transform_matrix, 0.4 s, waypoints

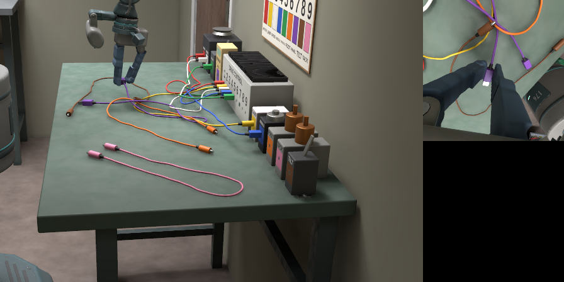R 443 -174 59, -12 1 -99, -99 7 12, 15. Base. Camera -40 -1741 520, 41 84 -36, 90 -43 4
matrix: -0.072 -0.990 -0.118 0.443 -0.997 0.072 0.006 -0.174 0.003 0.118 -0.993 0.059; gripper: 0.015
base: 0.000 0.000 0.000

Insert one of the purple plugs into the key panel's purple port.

matrix: -0.522 -0.846 -0.108 0.511 -0.853 0.518 0.063 -0.157 0.002 0.125 -0.992 0.075; gripper: 0.000
